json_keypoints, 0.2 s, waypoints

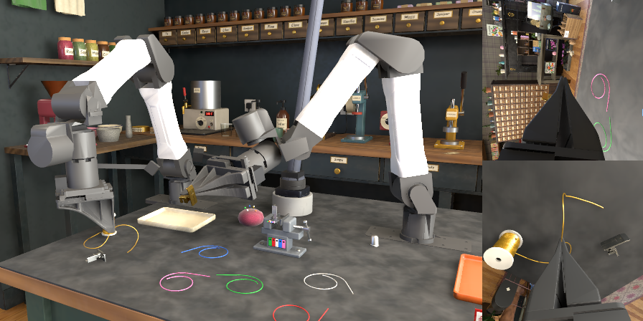R 384 -231 898, 0 3 -100, 62 78 2, 0. L 360 -63 983, 93 -24 -28, -26 9 -96, 1. Camera 975 381 1179, -87 -47 -18, -47 88 0
{"right": {"points": [384.4, -234.5, 1017.6, 377.8, -239.1, 897.4, 390.3, -223.5, 897.8]}, "left": {"points": [248.5, -34.8, 1016.0, 357.3, -62.5, 972.6, 362.8, -64.4, 992.5]}}

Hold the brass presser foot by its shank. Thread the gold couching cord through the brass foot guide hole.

{"right": {"points": [390.9, -240.9, 1006.1, 384.3, -252.3, 885.8, 403.9, -227.3, 886.5]}, "left": {"points": [248.2, -34.3, 1015.8, 357.1, -62.1, 972.7, 362.4, -64.0, 991.9]}}
